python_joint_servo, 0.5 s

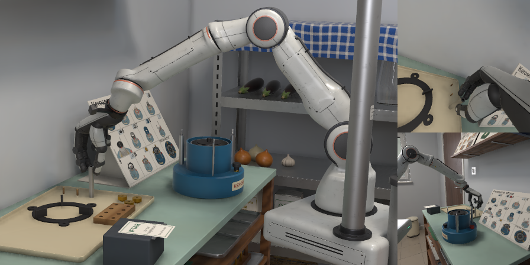R joints -30 32 88 -46 35 48, 715 327 98, 3 0 -100, 100 3 3, 23, tips 21 44 177, 34 89 178, 9 89 178, -14 57 93, -30 55 85. Torso joints 457. Base. Camera -789 1433 607, 68 -70 -21, -72 -70 2
arm.servo_j([-0.529, 0.556, 1.541, -0.805, 0.603, 0.834])
arm.gripper.move(0.023)
arm.move_thumb(0.021, 0.044, 0.177)
arm.move_index(0.034, 0.089, 0.178)
arm.move_middle(0.009, 0.089, 0.178)
arm.move_ring(-0.014, 0.057, 0.093)
arm.move_little(-0.030, 0.055, 0.085)
torso.move(0.457)
base.move(0.000, 0.000, 0.000)

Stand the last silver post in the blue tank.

arm.servo_j([-0.529, 0.558, 1.539, -0.805, 0.603, 0.833])
arm.gripper.move(0.007)
arm.move_thumb(0.022, 0.052, 0.177)
arm.move_index(0.034, 0.079, 0.178)
arm.move_middle(0.009, 0.079, 0.178)
